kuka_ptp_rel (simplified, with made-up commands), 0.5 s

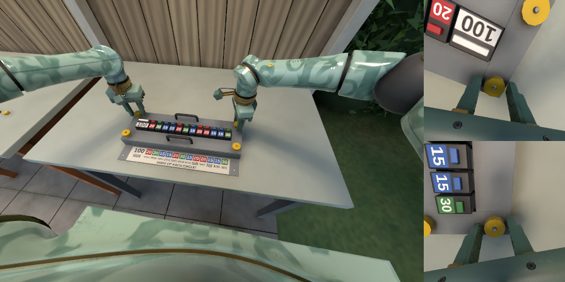R joints 102 11 -111 79 -106 84 -63, 519 -34 61, 1 0 -100, 97 25 1, 38. L joints 98 58 -105 86 119 -91 67, 516 386 60, -1 0 -100, -22 98 1, 38. Torso joints 326. Base. Head 9 56. Camera 141 11 489, 55 9 -83, 15 -99 0

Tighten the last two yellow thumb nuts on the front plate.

R: PTP_REL {A1 1.33, A2 -0.53, A3 -2.11, A4 0.19, A5 2.33, A6 -1.95, A7 -32.69}
R: GRIP(22.2)
L: PTP_REL {A1 1.86, A2 -0.27, A3 -2.74, A4 -0.22, A5 0.94, A6 1.29, A7 32.53}
L: GRIP(22.2)
